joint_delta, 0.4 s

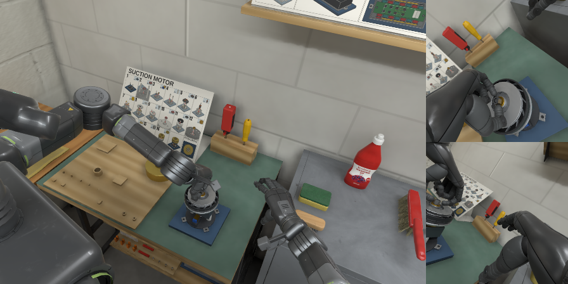R joints 95 55 -125 88 -137 -28 -134, 554 -190 152, 34 55 -76, 50 58 64, 96, tips 15 -12 123, 21 106 124, 4 106 125, -13 107 122, -28 104 102. L joints 90 13 -101 101 49 -85 103, 477 -17 129, 0 -1 -100, -99 -16 0, 10, tips 17 -29 106, 18 -65 108, 7 -43 74, -10 -40 66, -22 -39 60. Torso joints 317. Base. Camera -24 -387 868, 63 43 -64, 61 -79 7

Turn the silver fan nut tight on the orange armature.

R500500501501500502499500t500500500i500500500r500500500 L476409531389569318724501t500500500i500501500m500500500r500500500l500500500 B500500500
